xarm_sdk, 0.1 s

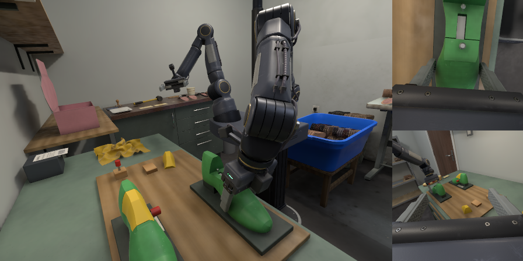R 369 -175 286, 58 81 -7, 81 -58 -10, 110. L 504 397 51, 0 -34 -94, -100 2 -1, 78. Base. Camera 771 671 356, -49 -81 -31, -84 54 -9
right.set_servo_cartesian([369.3, -175.3, 286.0, -125.0, -82.9, -0.5])
right.set_gripper_position(850)
left.set_servo_cartesian([503.7, 396.8, 51.4, -179.3, -19.9, -91.4])
left.set_gripper_position(600)
base.move(0.0, 0.0, 0.0)

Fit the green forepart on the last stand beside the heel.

right.set_servo_cartesian([369.6, -175.2, 285.8, -124.9, -83.0, -0.6])
left.set_servo_cartesian([503.7, 396.5, 49.6, -179.4, -19.9, -91.3])
left.set_gripper_position(786)
base.move(0.0, -0.1, 0.0)
